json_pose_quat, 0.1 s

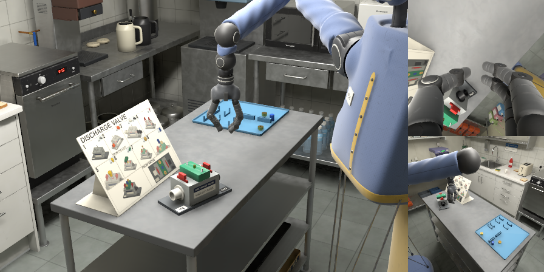R 454 -525 174, 1 2 -100, -99 14 -1, 21, tips 0 -22 175, 15 21 177, -15 21 177. Base. Camera 776 1456 1025, -11 -91 -40, -99 13 -2
{"arm": {"position": [0.454, -0.525, 0.174], "rotation": [0.010, -0.657, 0.754, 0.003], "gripper": 0.021, "thumb": [0.000, -0.022, 0.175], "index": [0.015, 0.021, 0.177], "middle": [-0.015, 0.021, 0.177]}, "base": [0.000, 0.000, 0.000]}

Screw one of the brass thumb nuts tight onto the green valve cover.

{"arm": {"position": [0.441, -0.546, 0.175], "rotation": [0.006, -0.687, 0.727, 0.001], "gripper": 0.019, "thumb": [0.000, -0.023, 0.175], "index": [0.015, 0.021, 0.178], "middle": [-0.015, 0.022, 0.177]}}
